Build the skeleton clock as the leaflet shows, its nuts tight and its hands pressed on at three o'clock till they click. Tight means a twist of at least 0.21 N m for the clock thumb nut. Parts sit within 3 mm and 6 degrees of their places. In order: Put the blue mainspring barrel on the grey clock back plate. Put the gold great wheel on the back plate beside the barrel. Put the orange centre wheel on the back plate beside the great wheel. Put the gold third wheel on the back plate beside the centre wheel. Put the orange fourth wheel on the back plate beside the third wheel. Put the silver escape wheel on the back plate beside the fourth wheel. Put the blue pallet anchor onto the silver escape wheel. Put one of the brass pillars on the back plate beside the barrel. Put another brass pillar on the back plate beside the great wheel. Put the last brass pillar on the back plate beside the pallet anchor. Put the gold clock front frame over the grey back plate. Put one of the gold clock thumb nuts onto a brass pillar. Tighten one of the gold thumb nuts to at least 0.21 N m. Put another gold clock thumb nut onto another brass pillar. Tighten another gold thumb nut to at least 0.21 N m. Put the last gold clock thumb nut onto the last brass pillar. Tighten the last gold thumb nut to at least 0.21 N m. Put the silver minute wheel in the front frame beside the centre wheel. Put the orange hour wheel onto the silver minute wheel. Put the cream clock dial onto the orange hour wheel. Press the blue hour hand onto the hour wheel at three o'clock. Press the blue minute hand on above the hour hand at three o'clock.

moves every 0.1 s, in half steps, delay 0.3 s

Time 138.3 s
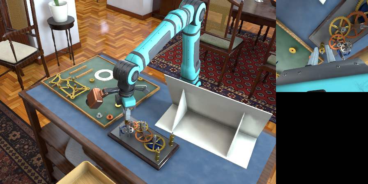C538 R496692448500600500534500406025

R460416539500478500500
R435436562500468500500
R416464580500458500500
R404484591499452502500
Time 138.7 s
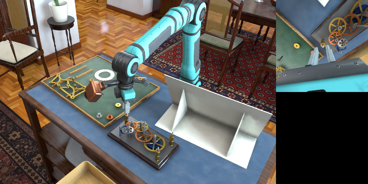C538 R494681449500600500536500407025

R400500594499450502500
R400508596499448502500
R400512596500448500500
R400512596500448500500
